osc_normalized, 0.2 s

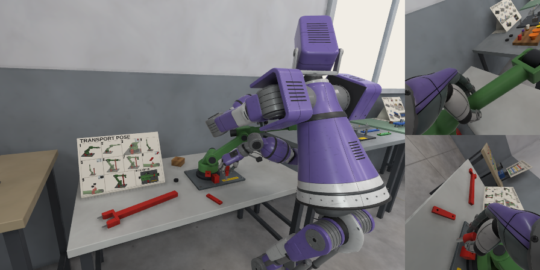R 352 159 127, 41 -8 -91, 19 98 0, 14, tips 15 31 124, 23 61 125, 6 59 125, -10 43 56. L 413 -116 319, -8 -15 -98, -88 47 0, 30, tips 15 -23 124, 24 -67 125, 7 -67 125, -10 -43 56. Base. Camera -475 710 614, 86 -42 -29, -43 -90 4

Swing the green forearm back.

[0.000, 0.000, 0.000, 0.000, 0.000, 0.000, 1.00, 0.000, 0.000, 0.000, 0.000, 0.000, 0.000, 0.000, 0.000, 0.000, 0.000, 0.000, 0.000, 0.041, -0.020, 0.000, 0.002, 0.001, 0.043, 0.69, 0.000, 0.000, 0.000, 0.000, 0.000, 0.000, 0.000, 0.000, 0.000, 0.000, 0.000, 0.000, 0.000, 0.000, 0.000]
